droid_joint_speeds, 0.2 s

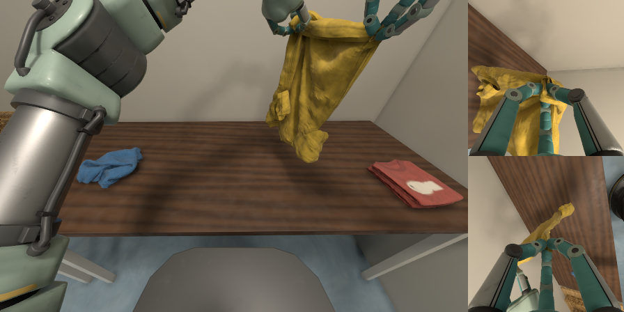R joints 157 36 -110 85 -106 125 55, 450 -252 1289, 47 -8 -88, -49 80 -33, 1, tips 0 -8 146, 7 5 148, -7 6 146. L joints 121 -1 -76 55 -116 71 21, 646 -160 1290, 68 -56 -46, 51 -9 86, 4, tips 0 7 147, 7 -7 146, -11 -7 146. Torso joints 248. Base. Head 0 40. Camera 110 -2 1293, 76 0 -65, 0 -100 0

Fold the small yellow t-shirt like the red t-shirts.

[0.01, -0.01, 0.00, 0.00, 0.00, 0.01, 0.00, 0.68, 0.000, 0.000, 0.000, 0.000, 0.000, 0.000, 0.000, 0.000, 0.000, 0.00, 0.01, 0.00, 0.03, -0.01, 0.00, 0.02, 0.70, 0.000, 0.000, 0.000, 0.000, 0.000, 0.000, 0.000, 0.000, 0.000, 0.000, 0.000, 0.000, 0.00, 0.00, 0.00]
